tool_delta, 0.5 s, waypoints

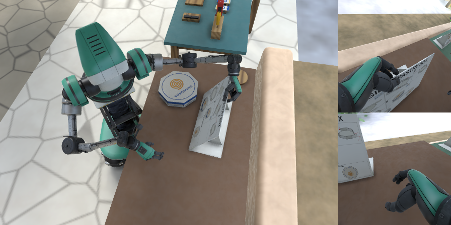R -129 1297 567, 40 82 41, 66 6 -75, 64, tips 15 7 124, 24 87 126, 6 86 125, -10 40 66, -21 39 60. L 253 1155 785, -62 62 -48, -76 -35 54, 0, tips 17 -38 124, 25 -53 125, 3 -47 121, -11 -43 56, -22 -42 51. Base. Camera 1405, -4 85 53, 100 5 0

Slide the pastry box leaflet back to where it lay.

R500500500499501499499t500500500i501500500m500500500r500500500l500500500 L499501497497499502500t498484494i496511496m502503499r501501500l501501501 B500500499
